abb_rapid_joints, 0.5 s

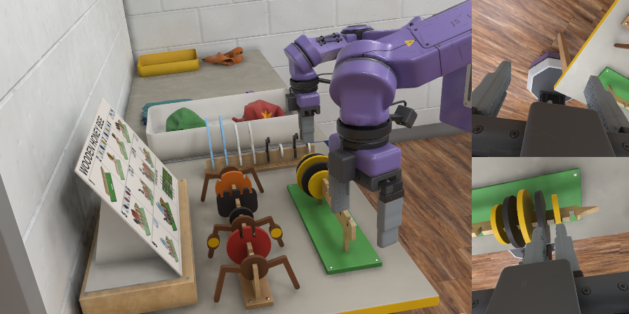R joints 150 101 34 131 -52 -123 96, 358 -368 183, -1 0 -100, -31 -95 0, 15. L joints 136 6 26 72 1 -84 48, 589 140 289, 0 0 -100, 0 -100 0, 94. Torso joints 715. Base. Camera 982 625 688, -36 -83 -42, -90 43 -10
T_ROB_R: MoveAbsJ [149.7,100.9,33.8,131.3,-52.3,-122.6,95.6], vmax, fine, tool0;
T_ROB_R: g_MoveTo 15.3;
T_ROB_L: MoveAbsJ [136.5,5.6,26.1,71.7,1.2,-83.7,48.2], vmax, fine, tool0;
T_ROB_L: g_MoveTo 94.0;
Set_torso [714.7];
Set_base [0.0,0.0,0.0];

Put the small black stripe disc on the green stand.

T_ROB_R: MoveAbsJ [131.7,60.4,38.6,108.0,-50.3,-85.3,79.3], vmax, fine, tool0;
T_ROB_R: g_MoveTo 21.4;
